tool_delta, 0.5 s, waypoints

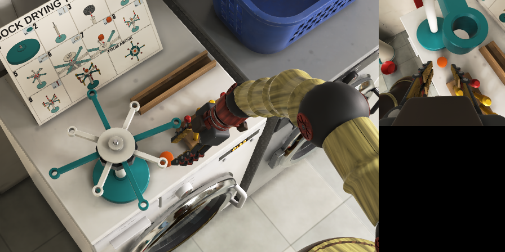R 50 1425 574, -49 87 -10, -18 1 98, 52. Base. Camera 1496, 5 91 41, 100 -5 0

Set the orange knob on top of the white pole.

R502502547500500500500 B500500500
